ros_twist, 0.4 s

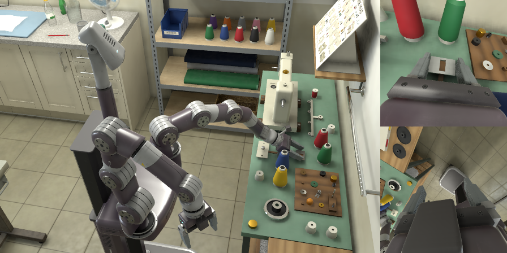R 298 -247 332, 13 -3 -99, -70 -71 -7, 94. L 656 481 28, 88 -4 -47, -4 -100 0, 62. Base. Camera 453 -908 1418, -18 72 -67, 98 21 -4

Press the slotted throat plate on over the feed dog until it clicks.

right_twist: {linear: {x: 0.000, y: 0.000, z: 0.000}, angular: {x: 0.00, y: 0.00, z: 0.00}}
right_gripper: {position: 0.094}
left_twist: {linear: {x: 0.000, y: -0.001, z: 0.029}, angular: {x: 0.00, y: 0.00, z: 0.00}}
left_gripper: {position: 0.052}
cmd_vel: {linear: {x: 0.000, y: 0.000}, angular: {z: 0.000}}
